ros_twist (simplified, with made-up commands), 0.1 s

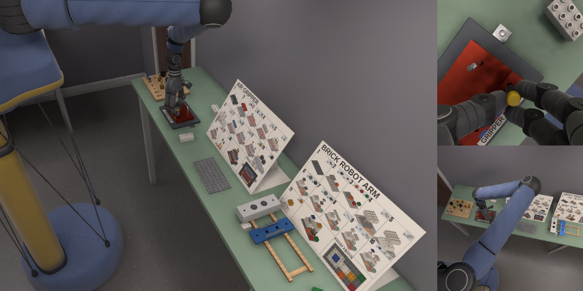R 595 -269 78, -6 -6 -100, -95 -31 8, 1, tips 0 -13 176, 15 16 178, -15 4 176. Base. Camera -206 -1364 1004, 54 54 -65, 73 -69 4

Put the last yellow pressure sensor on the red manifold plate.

twist: {linear: {x: 0.000, y: 0.002, z: -0.054}, angular: {x: 0.00, y: 0.00, z: 0.00}}
gripper: {position: 0.000}
thumb: {thumb_x: 0.000, thumb_y: 0.000, thumb_z: 0.000}
index: {index_x: 0.000, index_y: 0.000, index_z: 0.000}
middle: {middle_x: 0.000, middle_y: 0.000, middle_z: 0.000}
cmd_vel: {linear: {x: 0.000, y: 0.000}, angular: {z: 0.00}}
